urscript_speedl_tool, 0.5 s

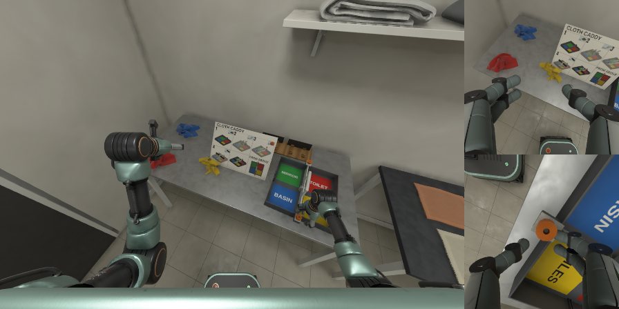R 372 822 283, 0 100 0, -15 0 99, 35, tips 0 -27 145, 12 25 146, -12 25 147. L -238 429 413, 0 72 69, 100 0 0, 59, tips 0 39 146, 12 -38 147, -12 -38 147. Base. Head 0 49. Camera 1700, 0 75 66, 100 0 0

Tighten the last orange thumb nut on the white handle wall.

speedl(in_tool([-0.003, 0.002, -0.001, 0.00, 0.00, -1.87]), a=5) # right
rq_move(206) # right
set_thumb([0.000, 0.000, 0.000]) # right
set_index([0.000, 0.000, 0.000]) # right
set_middle([0.000, 0.000, 0.000]) # right
speedl(in_tool([0.000, 0.000, 0.000, 0.00, 0.00, 0.00]), a=5) # left
rq_move(134) # left
set_thumb([0.000, 0.000, 0.000]) # left
set_index([0.000, 0.000, 0.000]) # left
set_middle([0.000, 0.000, 0.000]) # left
set_base([0.000, 0.000, 0.000])
set_head([0.00, 0.00])
